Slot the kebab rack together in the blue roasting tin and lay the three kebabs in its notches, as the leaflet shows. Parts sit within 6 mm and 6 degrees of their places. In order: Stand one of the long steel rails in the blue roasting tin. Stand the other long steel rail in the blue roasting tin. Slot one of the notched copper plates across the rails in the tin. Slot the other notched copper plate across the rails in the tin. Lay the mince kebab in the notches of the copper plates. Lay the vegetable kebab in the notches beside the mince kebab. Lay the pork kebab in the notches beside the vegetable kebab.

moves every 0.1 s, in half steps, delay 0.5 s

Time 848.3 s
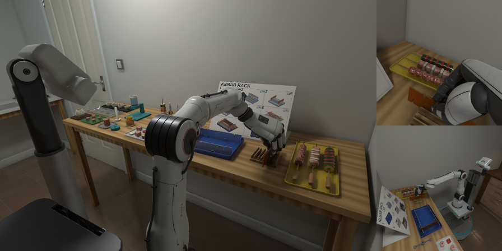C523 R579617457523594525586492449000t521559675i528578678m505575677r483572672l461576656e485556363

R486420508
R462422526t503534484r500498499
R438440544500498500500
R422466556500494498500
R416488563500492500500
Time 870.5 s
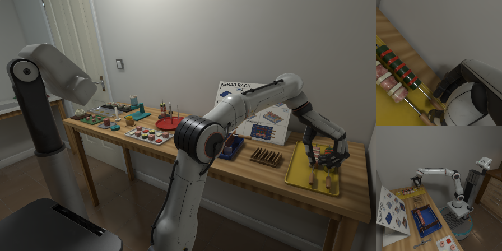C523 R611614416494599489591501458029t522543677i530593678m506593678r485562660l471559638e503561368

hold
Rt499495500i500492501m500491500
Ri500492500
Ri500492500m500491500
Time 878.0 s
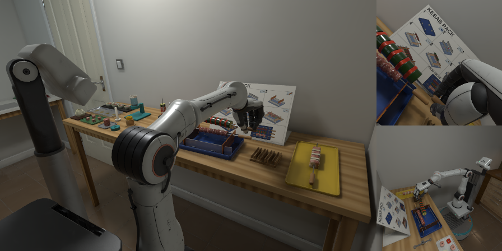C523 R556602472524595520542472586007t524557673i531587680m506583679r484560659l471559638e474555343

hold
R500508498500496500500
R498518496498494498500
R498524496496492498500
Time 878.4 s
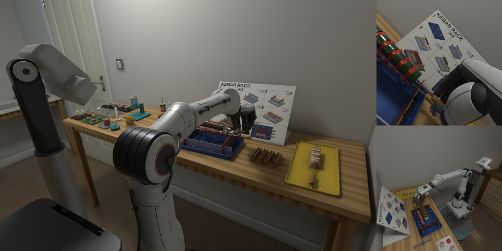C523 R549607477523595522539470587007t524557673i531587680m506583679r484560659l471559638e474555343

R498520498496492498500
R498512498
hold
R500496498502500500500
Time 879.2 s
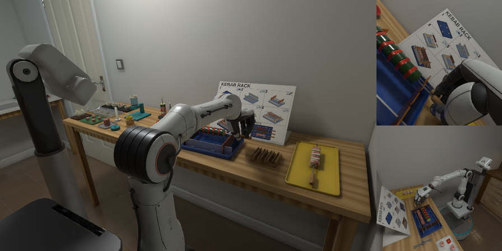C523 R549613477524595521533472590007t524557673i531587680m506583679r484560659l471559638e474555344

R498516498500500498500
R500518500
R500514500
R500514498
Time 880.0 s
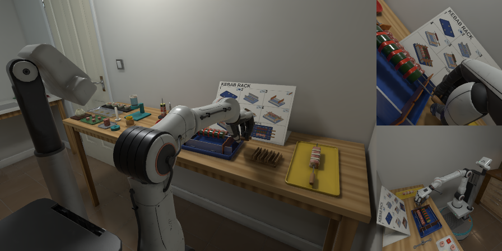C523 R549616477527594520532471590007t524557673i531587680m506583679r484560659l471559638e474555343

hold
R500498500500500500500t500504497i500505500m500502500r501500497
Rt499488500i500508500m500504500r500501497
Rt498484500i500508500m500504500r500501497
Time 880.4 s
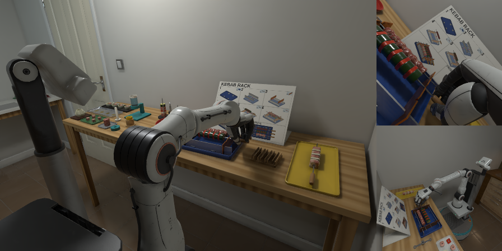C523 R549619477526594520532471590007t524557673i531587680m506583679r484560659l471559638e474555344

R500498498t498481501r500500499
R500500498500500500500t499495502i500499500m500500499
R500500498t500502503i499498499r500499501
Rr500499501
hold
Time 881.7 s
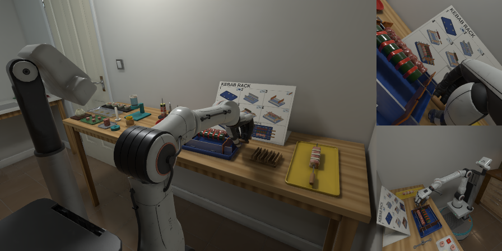C523 R549619477527594520532472590025t522544676i530593678m506587678r485559657l471559638e474555344

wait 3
R500486498
R502470496
R512456486500502500500
R526450472498506500500
R544464452496522502500
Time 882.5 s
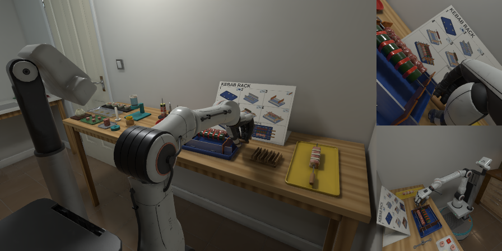C523 R549618477527594520532472590026t522544676i530593678m506588678r485559657l471559638e474555344

R558486438494538504500
R564500436494550506500
R560504440492556506500
R560504444492562506500
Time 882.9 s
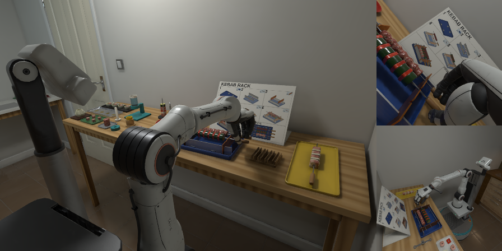C523 R550613475527594520532472590026t522544676i530593678m506588678r485559657l471559638e474555343

R558504446492562506500
R556506448492562508500
R556506448494564508500
R556506448494562508500
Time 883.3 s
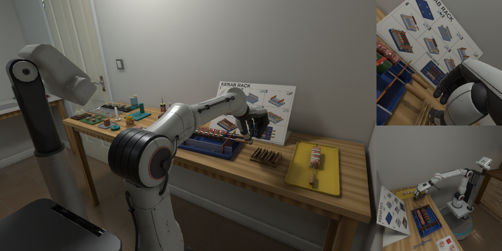C523 R562609463527596510555476580026t522544676i530593678m506588678r485559657l471559638e473555342

R558506446496562508500
R558506444498562510500
R560506440498562510500
R564508434498562510500
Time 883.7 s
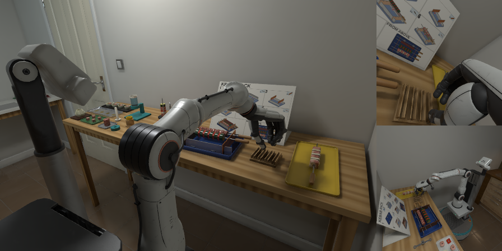C523 R574610450520598495587484547026t522544676i530593678m506588678r485559657l471559638e477554348

R568510430500558508500
R568516430500550506500
R560524434500538506500
R542530452500522502500
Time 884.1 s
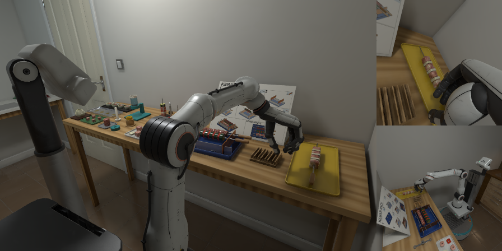C523 R586611437508599487600492501026t522544676i530593678m506588678r485559657l471559638e485555358

R524530474
R508518490
hold
hold
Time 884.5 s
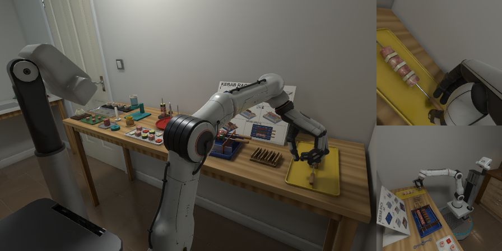C523 R599613423495599488591500460026t522544676i530593678m506588678r485559657l471559638e497559367

hold
hold
hold
Rt499496500i500492500m500496500r499505505
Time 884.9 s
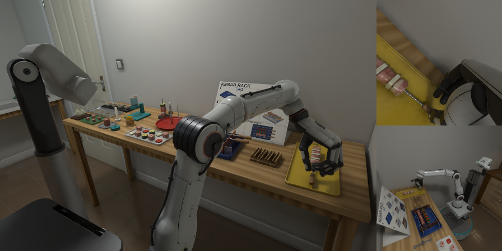C523 R605619416492599489587501451026t522544676i530593678m506588678r485559657l471559638e501560368

hold
Ri500492500r500504504
Ri500492499
Ri500493500
Ri500496500
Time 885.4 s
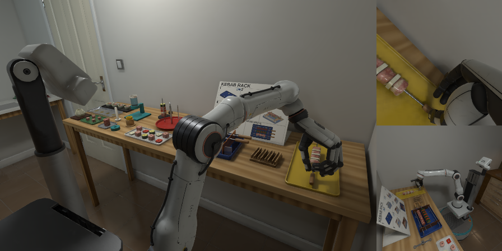C523 R605619416493599489587501451026t522544676i530593678m506588678r485559657l471559638e500560368

hold
hold
hold
hold
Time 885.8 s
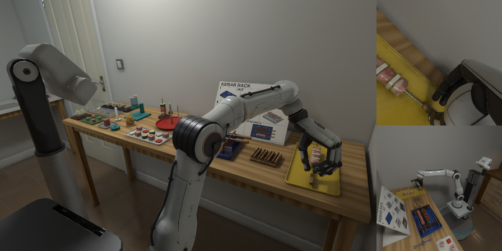C523 R605619416493599489587501451022t521540676i530583678m506584678r484564662l471559638e500560368

hold
hold
R498498498
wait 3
R498502498
R498506498500500502500
R500510498
R500510498
R498510500
R498508500
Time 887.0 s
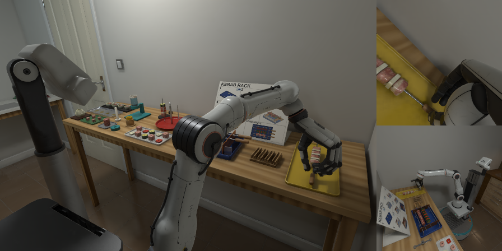C523 R605619416493599489587501451020t521540676i530579678m506584678r484565663l471559638e500560368

R500510498
R500510498
R498510498
R498508500
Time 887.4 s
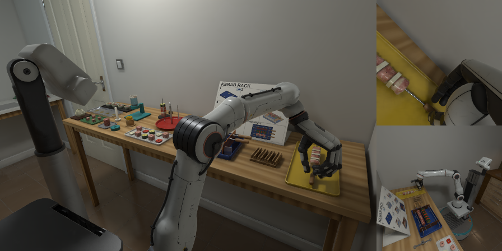C523 R605621416492599489587501451020t521540676i530579678m506584678r484565663l471559638e501560368

R498508500
R498510500
R498510498
R500510498
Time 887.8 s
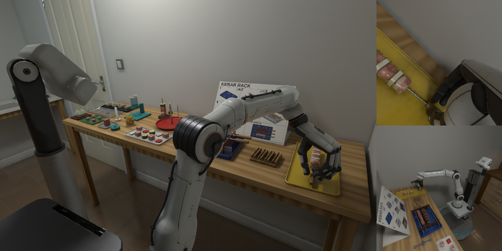C523 R605624416492599489587501451020t521540676i530579678m506584678r484565663l471559638e501560368

R500510498
R498512500i500501501
R498498500i500503501
Ri500506502
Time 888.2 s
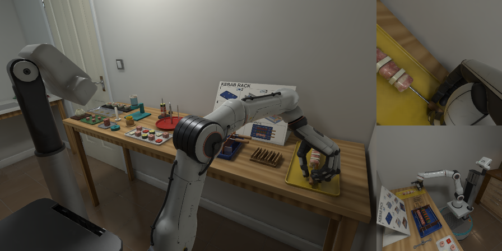C523 R605626416492599489587501451020t521540676i530579678m506584678r484565663l471559638e501560368

hold
Ri500502500
Ri501500500
Ri500498500
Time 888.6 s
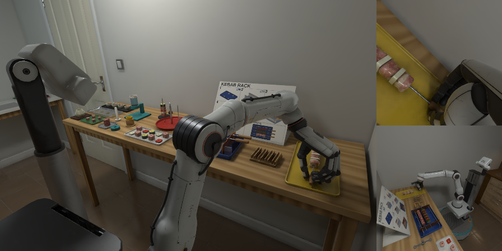C523 R605627416493599489587501451019t521540676i530577677m506584678r484565662l471559638e500560368

R498500498t501516500i500502500m500497500
Rt504527494i499494498
Rt505529492i500489496
Rt507535486m500497500
Rt507536484m500494499
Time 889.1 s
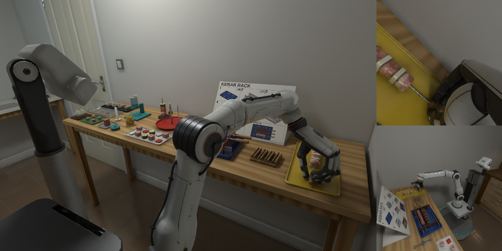C523 R605627416492599489587501451021t521540676i530580678m506584678r484565662l471559638e501560368

Rt506537483m500490498
Rt506534483i498484494m500487495
Rt506533484m501486494
Rt505532485i498482494
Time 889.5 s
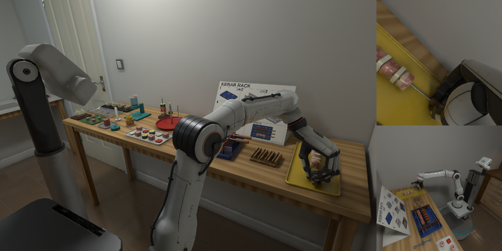C523 R605627416492599489587501451010t522552676i531582679m506584679r484565663l471559638e500560368

R500502498500502502500
hold
hold
R498486498500500500500
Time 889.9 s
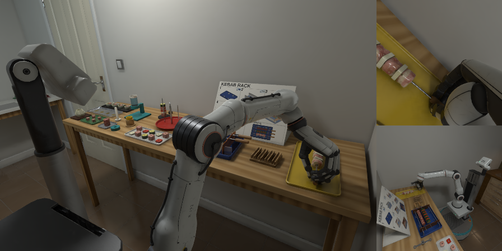C523 R605627416493599489587501451008t523556674i532586680m505586681r484565663l471559638e500560368

R498466498500500498500
R496436500498500492500
R490418502496500490500
R474404508496496490500r499504503
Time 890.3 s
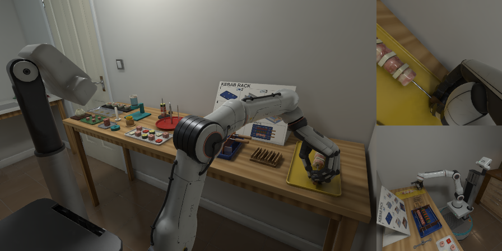C523 R605627416492599489587501451008t524556674i532586680m505586680r484565663l471559638e501560368

R456408514498490490500r498506504
R434434520500474490500r498508505
R420468525500458492500r498509506
R426488522500452494500i498479493r499509506
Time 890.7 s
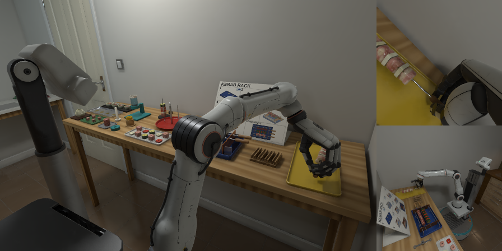C523 R605618416495599487587498451008t525557674i532588680m505585680r485563661l471559638e500560368

R436496522502448494500
R448500524502448494500
R454498526504448494500
R460498530506450494500
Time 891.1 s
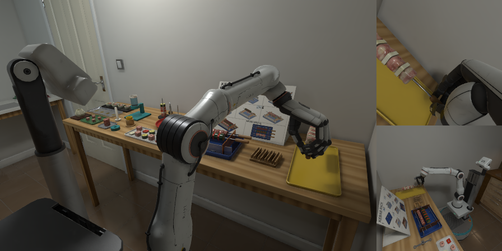C523 R594602420504599485593490464008t525557674i532588680m505586680r484565663l471559638e492557363

R464498534506450494500
R464500540506448494500
R462498544508448494500
R460498548510448496500
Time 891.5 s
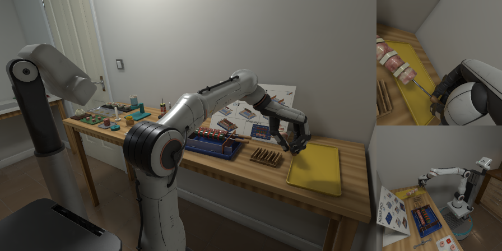C523 R582601425515598487599485502008t525557674i532587680m506586681r484566664l471559638e477554349

R458498554510450496500
R452498560510450496500
R446498566510450498500
R438498570510452498500
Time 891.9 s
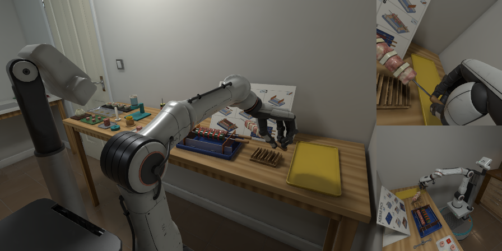C523 R574601434523597496590480540008t525557674i532587680m506586681r484566664l471559638e470555339

R430500572510456500500
R426506564508466500500
R426514556508474502500
R446526536506486504500
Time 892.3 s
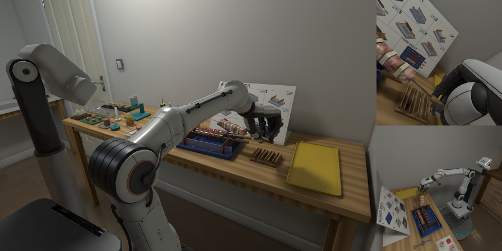C523 R564601447526596509567475570008t525557674i532587680m506586681r484567664l471559638e466556334

R474530516
R490522504
hold
hold
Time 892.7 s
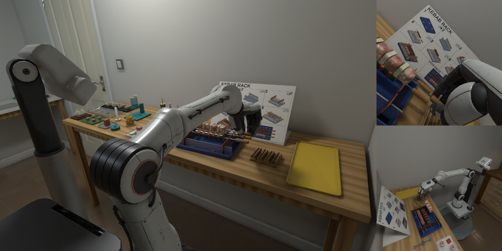C523 R548602463524595520543471586008t524557674i532587680m506587681r484567664l471559638e467556333

hold
R500498500
R500498500502500502500
R500502500500502500500
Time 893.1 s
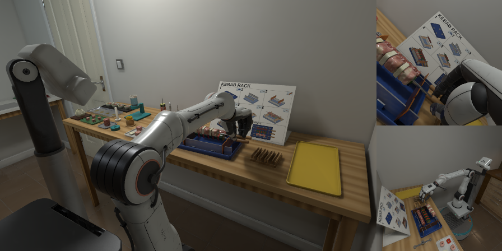C523 R543608466523595522540470587008t524557674i532587680m506587681r484567664l471559638e468556332

R500510500498504496500
R498518500498506494500
R498518500498506494500
R498510500498504494500
hold
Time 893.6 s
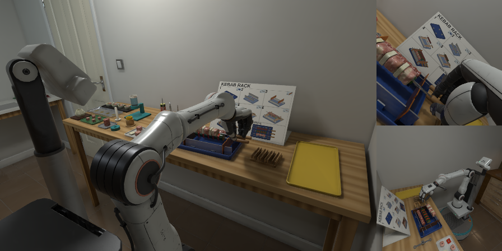C523 R543608467522595523540470587008t524557674i532587680m506587681r484567664l471559638e468556332

R500498500
R500498500500500502500
hold
hold
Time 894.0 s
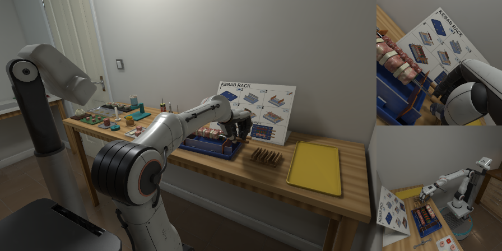C523 R543611466528594520542470586008t524557674i532587680m506587681r484567664l471559638e468556332

R500510498500500500500
R500520498498500500500
R498520498
R498514498
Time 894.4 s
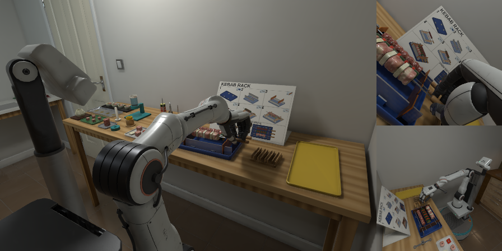C523 R543612467529594518542470585008t524557674i532587680m506587681r484567664l471559638e469556332

R500512498
R500510498
R500506498
hold
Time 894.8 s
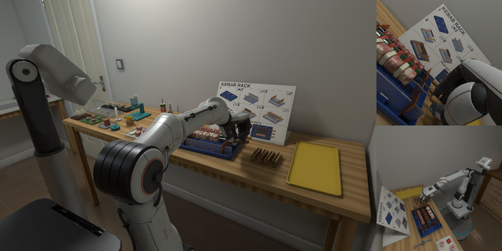C523 R543614466530594517542471586008t524557674i532587680m506587681r484567664l471559638e469556332

hold
R500498500500500500500
hold
Rt499491500i500507500m500507500r501493494
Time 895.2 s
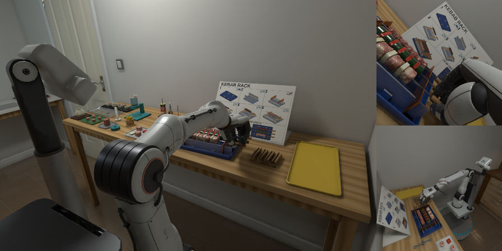C523 R543617466530594517542471586008t524557674i532587680m506587681r484567664l471559638e469556332

Rt499486500i500509500m500510500r502491493
R500498498t499484499i501509500m500510500r502490492
R500500498500500498500t499490501i501504501m500503501r500498498
Rt500502501i500497501m500496501r499503502
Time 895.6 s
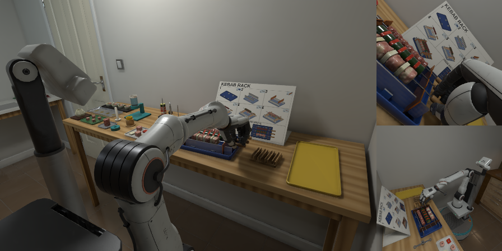C523 R543618466530594517542471586008t524557674i532587680m506587681r484567665l471559638e469556332

Rt500505502i498497499m500496499
Rt500504502i498501499m500498497
Rt499501502r500501501
Rt499499501i499501498
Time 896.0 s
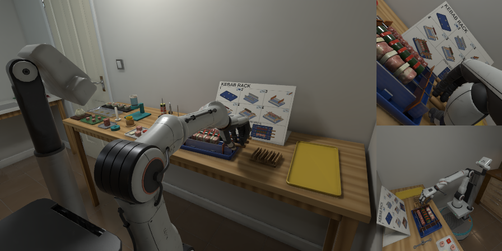C523 R543617466530594517542471586032t523543673i533596680m506597681r486558657l471559638e469556332

Ri499500499
Ri499499499
Rm500501499
hold
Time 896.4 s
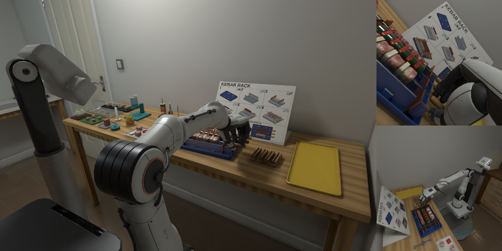C523 R543618466531594517542471586026t523547675i531595680m506592679r485561659l471559638e469556332

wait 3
R502500500
hold
hold
R500498498
R500496498
R500486498
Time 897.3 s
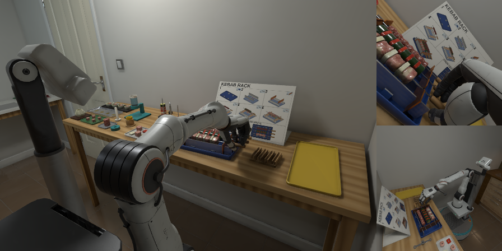C523 R543618466531594517542471586027t522546676i530595679m506594678r485562660l471559638e469556332

R500472498
R500450498
R498432496
R492418488
R486412480
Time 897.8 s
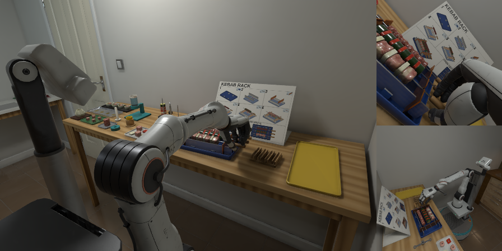C523 R543617466531594517542471586027t522546676i530595679m506594678r485562660l471559638e469556332

R480414472
R476426468
R478444470
R484466478
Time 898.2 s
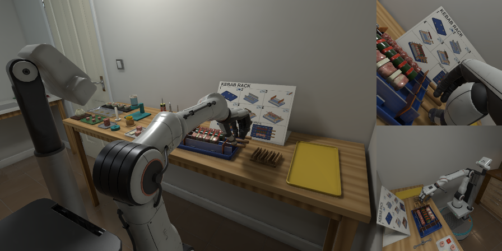C523 R543608466531594517542471586027t522545676i530595679m506594678r485562660l471559638e469556331

R492486490
hold
hold
hold
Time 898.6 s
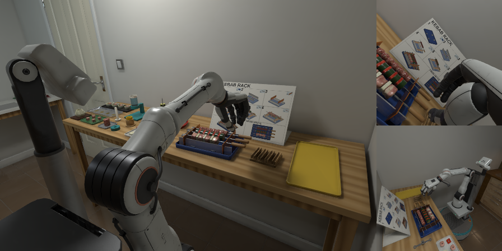C523 R538590460531594517542470586027t522545676i530595678m506594678r485562660l471559638e467558327

hold
hold
hold
hold
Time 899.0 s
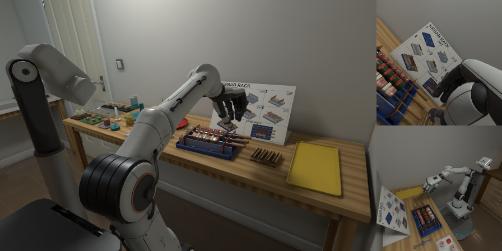C523 R536585457531594517542471586027t522545676i530595678m506594678r485562660l471559638e466558324

hold
hold
hold
hold
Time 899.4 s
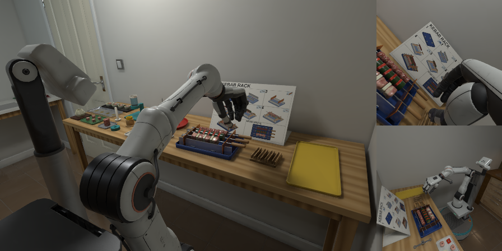C523 R536585457530594517542471586027t522545676i530595678m506594678r485562660l471559638e466558324

hold
hold
hold
hold
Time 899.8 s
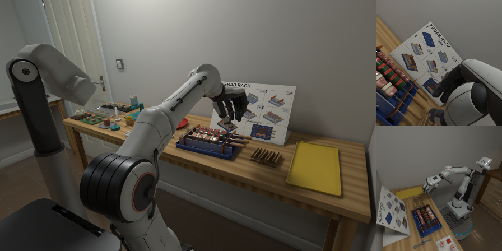C523 R536585457530594517542471586027t522545676i530595678m506594678r485562660l471559638e466558324

done
